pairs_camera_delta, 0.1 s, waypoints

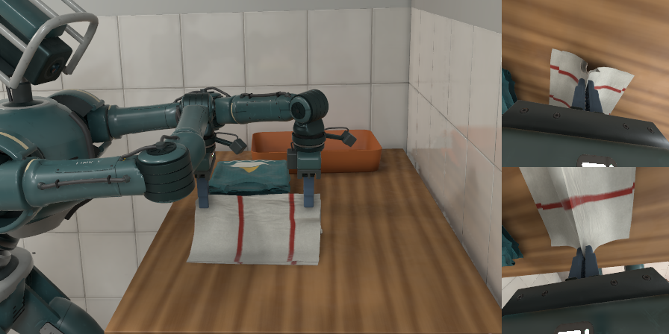R -100 73 1472, 4 92 38, -7 39 -92, 3. L 123 71 1457, 3 92 39, -7 39 -92, 4. Base. Camera 564, -3 -96 -27

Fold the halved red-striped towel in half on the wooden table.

R: position x=-7 y=-37 z=+25 rotation rx=+3.8 ry=-0.1 rz=+0.0 grip=-3 | L: position x=-6 y=-37 z=+25 rotation rx=+4.0 ry=-0.1 rz=+0.0 grip=-4 | base forward=+0 left=+0 turn_left=+0.0
